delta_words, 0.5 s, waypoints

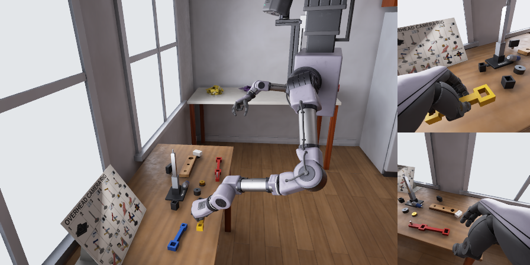R 248 598 1747, -12 88 -46, -97 0 26, 48, tips 15 16 124, 23 78 126, 5 79 125, -11 40 66, -27 38 59. L -19 804 1000, 7 91 41, 98 0 -18, 10, tips 15 -34 123, 21 -58 125, 5 -59 124, -12 -43 56, -28 -40 51. Base. Camera 897, -2 38 92, 100 5 0

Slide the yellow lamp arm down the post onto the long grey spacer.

R left 4 near 1 tipaway 0 open 1t500500500i501500500m500500500r500500499l500500500 L left 79 up 129 away 124 tipleft 1 close 10t506465482i498521490m500518490r500500500l500501501 B500500500
